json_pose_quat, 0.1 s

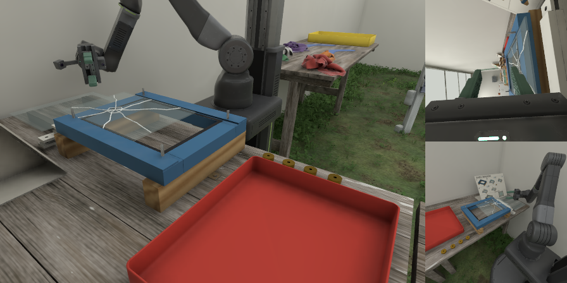R 488 -208 159, 52 85 -6, -3 -5 -100, 52. Base. Camera 905 496 336, -73 -51 -46, -58 82 1
{"arm": {"position": [0.488, -0.208, 0.159], "rotation": [0.661, -0.699, 0.200, -0.186], "gripper": 0.052}, "base": [0.000, 0.000, 0.000]}

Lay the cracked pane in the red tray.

{"arm": {"position": [0.481, -0.212, 0.131], "rotation": [0.670, -0.717, 0.131, -0.139]}}
